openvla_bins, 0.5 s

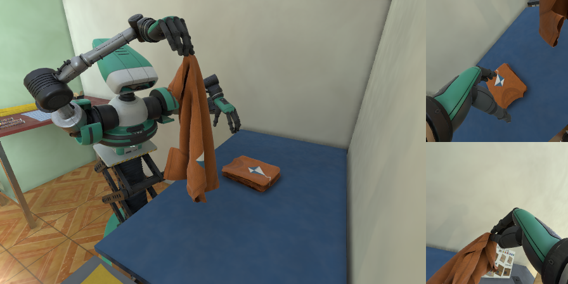R -68 -245 594, 50 85 -16, 51 -44 -74, 0, tips 16 38 125, 22 51 126, 4 48 126, -12 47 122, -27 49 109. L 51 -68 1020, -1 91 41, -71 -29 64, 96, tips 15 12 123, 21 -106 124, 4 -106 125, -12 -107 122, -28 -104 102. Base. Camera 585, 1 -91 -41

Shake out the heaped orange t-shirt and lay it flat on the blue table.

128 128 128 128 128 128 0 128 128 128 128 128 128 128 128 128 128 128 128 128 128 128 128 128 128 128 128 128 255 128 128 128 128 128 128 128 128 128 128 128 128 128 128 128 128 128 128
